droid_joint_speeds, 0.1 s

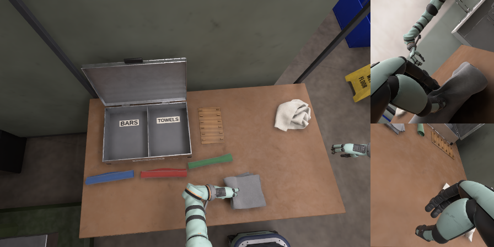R joints 85 56 -75 68 133 -62 -23, 629 -198 962, 0 0 -100, 50 86 0, 25, tips 13 21 105, 18 58 105, 3 58 105. L joints 90 68 -124 68 -5 88 26, 507 287 919, 2 -54 -84, -3 84 -54, 7, tips 12 -28 104, 18 -47 106, 3 -48 106. Torso joints 238. Base. Camera 490 501 1891, 34 -3 -94, -9 -100 0

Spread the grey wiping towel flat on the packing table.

[0.00, 0.00, 0.00, 0.01, 0.00, 0.00, 0.00, 0.70, 0.000, 0.000, 0.000, 0.000, 0.000, 0.000, 0.000, 0.000, 0.000, -0.27, -0.03, 0.09, -0.39, -0.15, 0.41, -0.32, 1.00, 0.000, 0.000, 0.000, 0.000, 0.000, 0.000, 0.000, 0.000, 0.000, 0.000, 0.000, 0.000, 0.00]
